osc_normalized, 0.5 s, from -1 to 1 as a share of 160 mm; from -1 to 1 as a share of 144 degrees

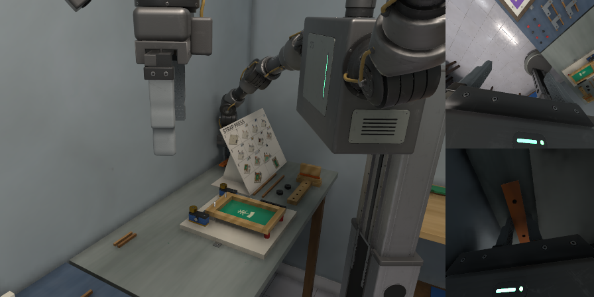R 307 -749 38, 0 0 -100, -85 52 0, 27. L 428 476 587, 0 0 -100, 0 -100 0, 110. Base. Camera 381 856 703, -3 -93 -36, -100 2 2

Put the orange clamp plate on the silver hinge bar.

[0.248, 0.517, 0.052, 0.000, 0.000, 0.000, 1.00, 0.000, 0.000, 0.000, 0.000, 0.000, 0.000, -1.00, 0.000, 0.000, 0.000]
